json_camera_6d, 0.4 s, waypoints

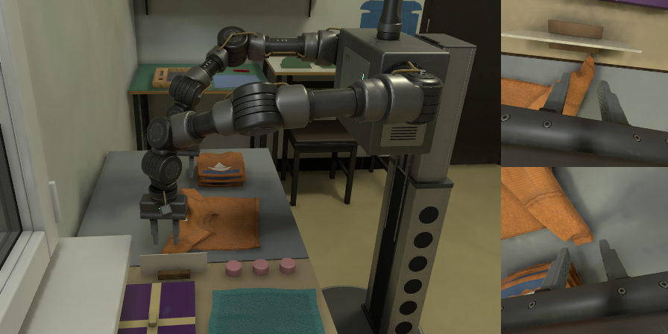R -221 22 1553, -3 90 43, -100 -3 -1, 42. L -217 185 1212, -3 90 43, -100 -3 -2, 40. Base. Camera 770, 3 -90 -43
{"right": {"position": [-0.221, 0.022, 1.553], "rotation": [-0.002, 0.430, -0.903, -1.000, -0.028, -0.011], "gripper": 0.042}, "left": {"position": [-0.217, 0.185, 1.212], "rotation": [0.003, 0.433, -0.902, -1.000, -0.026, -0.015], "gripper": 0.040}, "base": [0.000, 0.000, 0.000]}

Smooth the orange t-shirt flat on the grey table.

{"right": {"position": [-0.198, -0.003, 1.527], "rotation": [-0.425, 0.379, -0.822, -0.905, -0.206, 0.373], "gripper": 0.042}, "left": {"position": [-0.187, 0.152, 1.210], "rotation": [-0.429, 0.377, -0.821, -0.903, -0.212, 0.374], "gripper": 0.040}, "base": [0.000, 0.000, 0.000]}
